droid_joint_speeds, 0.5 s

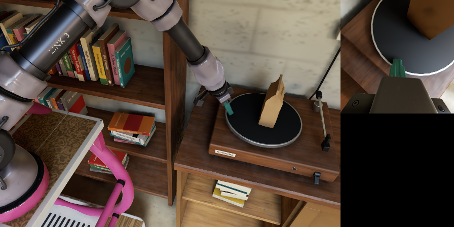R joints -59 54 -13 94 23 8 -9, 706 444 15, 36 28 -89, 60 -80 0, 0. Camera 706 -306 708, -21 68 -70, 96 29 -1

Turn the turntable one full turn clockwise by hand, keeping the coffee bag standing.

[-0.02, -0.01, -0.02, 0.00, 0.00, 0.01, 0.02, 1.00]
